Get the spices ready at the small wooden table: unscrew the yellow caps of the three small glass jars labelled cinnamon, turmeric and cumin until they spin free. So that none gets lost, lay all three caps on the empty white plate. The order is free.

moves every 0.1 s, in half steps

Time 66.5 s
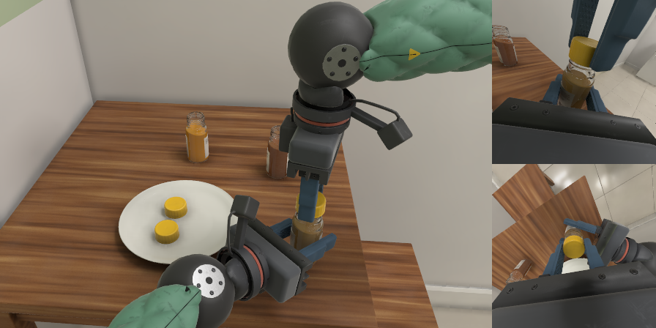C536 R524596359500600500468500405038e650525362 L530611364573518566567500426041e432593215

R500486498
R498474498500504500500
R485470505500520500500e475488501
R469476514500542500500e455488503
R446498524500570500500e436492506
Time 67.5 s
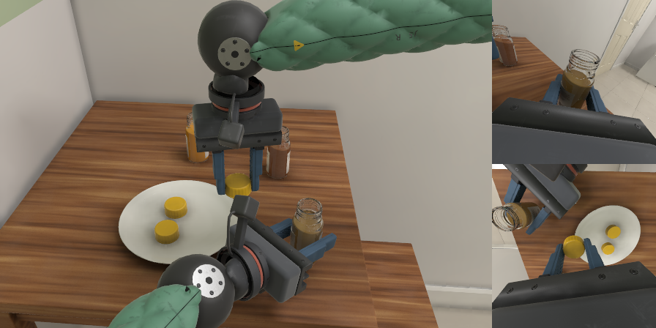C536 R498601374501600499401501489038e624523363 L529611364573517566567500426041e432593215

R425552538502600500500
R434566534502602500500
R455576524502602500500
R473574513504600503500e442536497
R487564506504600503500e460528496
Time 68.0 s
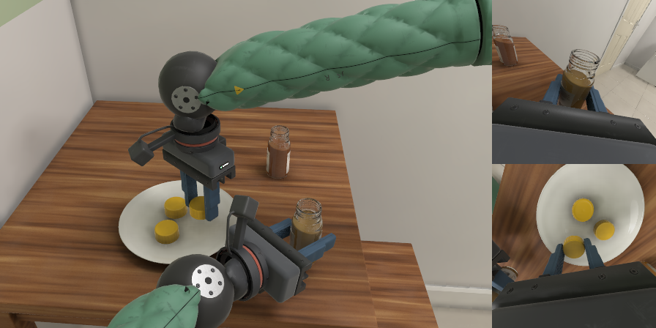C536 R485618380500600499426501567038e606529362 L529611364573517566567500426041e432593215

R496546501502596500500e464526497
R498534498500582500500e468524498
R498524498500560500500 L500496498
R500512498500532500500
hold
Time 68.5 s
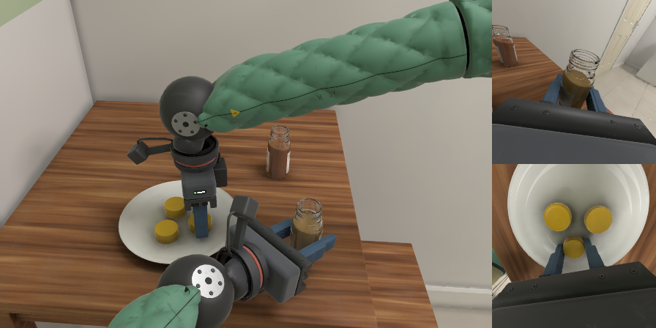C536 R484627381500600500480500598038e603531361 L529611364573517566567500426041e432593215

hold
R500498498500500500517
hold
hold
hold
hold
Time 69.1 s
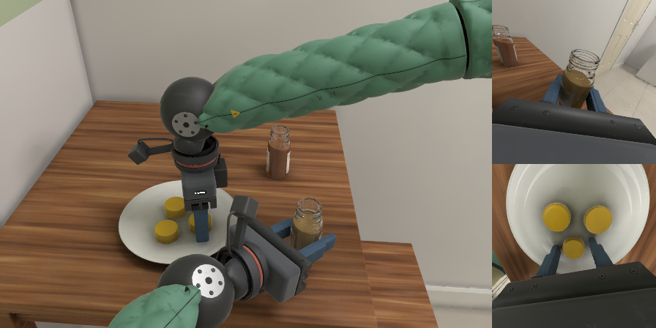C536 R484627381500600500480500598055e603531362 L529611364573518566567500426041e432593215

hold
R501494496
R503482496
R505464495
R510438492
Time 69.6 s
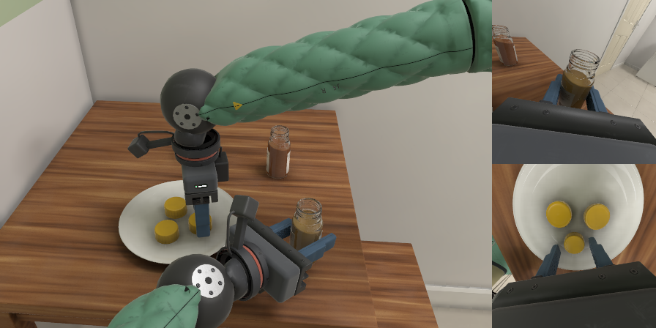C536 R484624381500600500480500598055e605529362 L529611364573517566567500426041e432593215

R517420487502502500513
R533408478504510503500e533460498
R553404470505522505500e557454499
R571414459506536509500e580458500
R585430452509546514500e600462498
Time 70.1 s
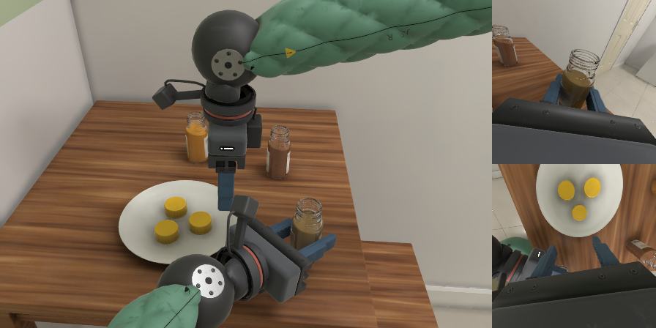C536 R498600373495600505500495600068e621517361 L529611364573517566567500426041e432593215

R594440449509552516500
R594448447507554518500
R592458447506552520500
R585470450504552519500e598500489
R562504463502552521500e567512493
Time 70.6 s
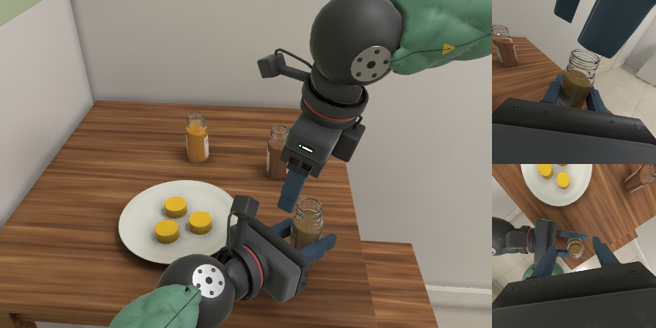C536 R521590361482597517548493588068e653511358 L530611364573518566567500426041e432593215

R533534480502548521500e533526500
R512544492501538516500e507530505
R500532498502528513460e501520506
R500514498500516508460 L498494498
R501502496499506504460
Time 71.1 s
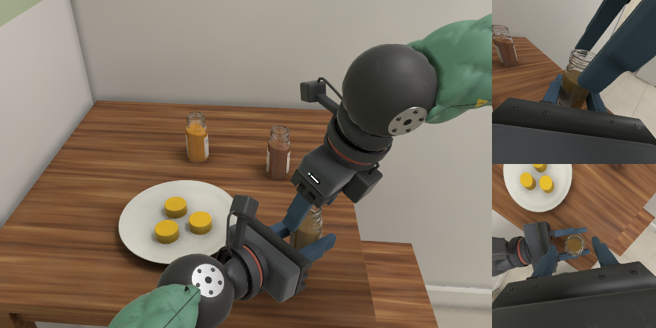C536 R524598360475594524570500571055e659515358 L529611364573518566567500426041e432593215

R501496496500500500460 L501494496
R501496496500500498460
R498498498500500500490
R498498498500498500490
R500496498500498500490
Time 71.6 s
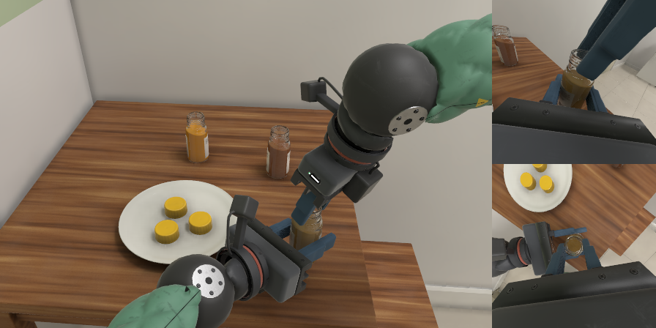C536 R524598360476594524570500571032e660515358 L529611364572517567568500427041e432593215

hold
hold
hold
hold
L501496496500502500529
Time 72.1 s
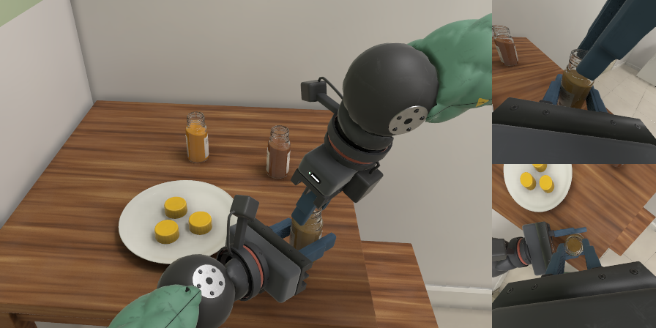C536 R524598360475594523570501571032e660515358 L529611364572518567568500427041e432593215

hold
R500496498502500500500
R499496496
R499496496 L495496493500500500540
L485496485
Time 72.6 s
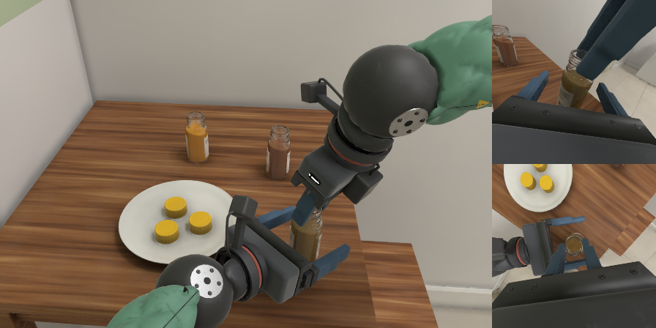C536 R524598359475594524570500572032e659516358 L529611364573518566567500426103e432593215

R495494505 L473494474
R484492517 L461492462e485514462
R471492535 L450488453e477510451
R457490553 L445482448e476508446
R448486569 L445476448e476504446
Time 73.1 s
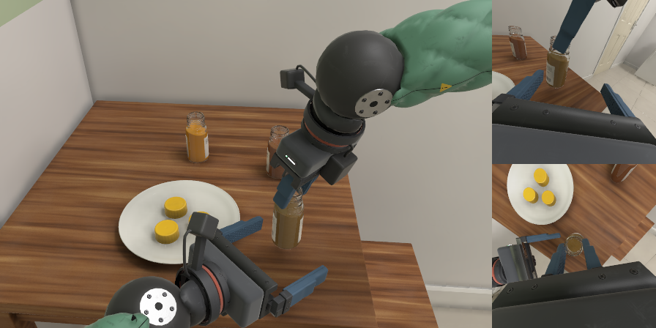C536 R516597369476594524570500572032e654515359 L517609353573518566567500426110e425593203

R439484580 L447468449e476498446
R437484581 L452464452e479494453
R433484580 L456460457e482492458
R429484580 L462460464e485494464
R426490573 L475470473e492500478
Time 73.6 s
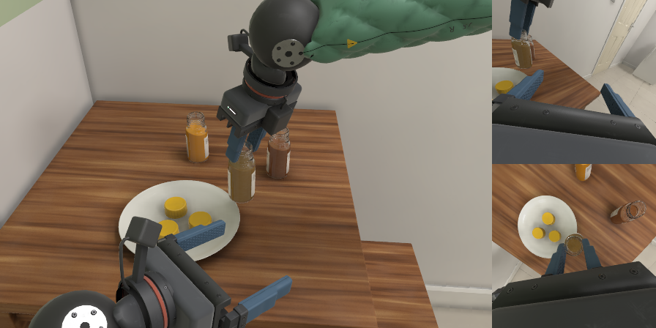C536 R499595391476594523570500571032e637515361 L505600342573518566567500426110e418588189

R421492568 L485482483e498504489
R414492564 L494490491e502508498
R411496560 L499496496e505514503
R408498551 Le507514507
R402498544
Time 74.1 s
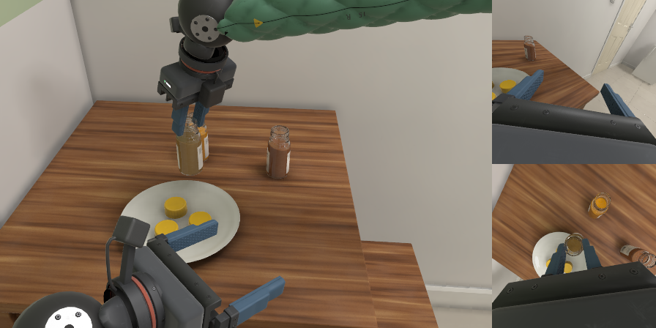C536 R477595406476594523570501572032e612518361 L503598341573518566567500426110e417587187

R402502533
R398504531
R398504529
R399508527 L500496498
R399508525
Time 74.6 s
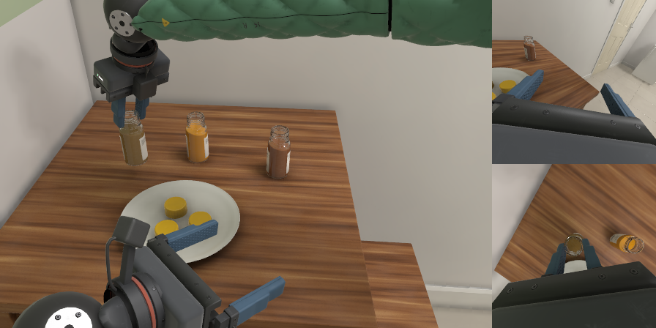C536 R450597416476594523570501572032e581527354 L503598341573518566567500426110e417587187

R416518520
R445534509502500500500
R473542505
R493532503
R502520500502500500523
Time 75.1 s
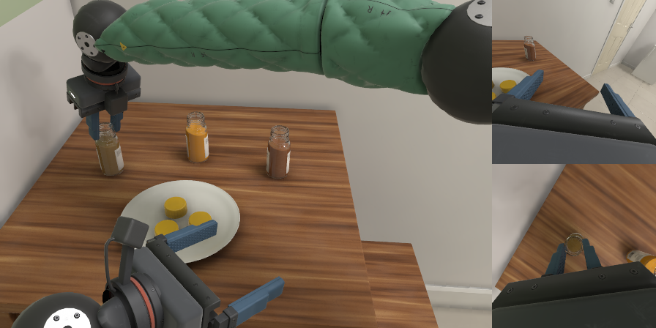C536 R436606420476594524570500572032e562537346 L503598341573518566567500426110e417586187

hold
R503500496500500500500
hold
hold
hold
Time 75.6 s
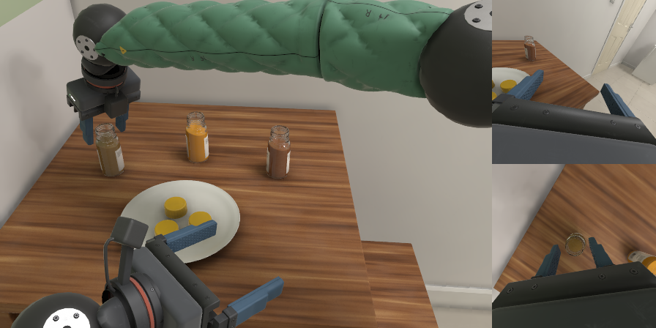C536 R436607419476594524570500572055e562538346 L503598341573518566567500426110e417587187

R505494497
hold
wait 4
L500498500
hold
L502498498
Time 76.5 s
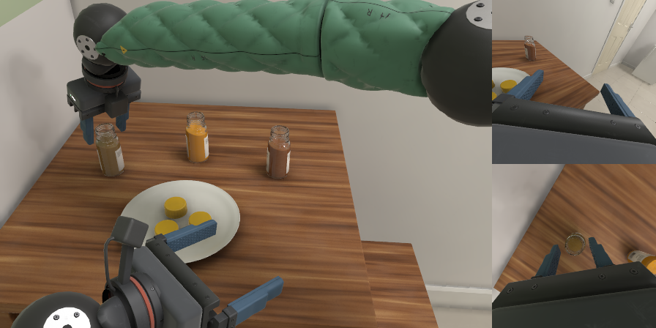C536 R436607419476594524570500572055e562538346 L503599341573518566567500426110e417587187

hold
R502494498500500500540
R502480498500500500540
R505462497500500500540
R507434495500500500540
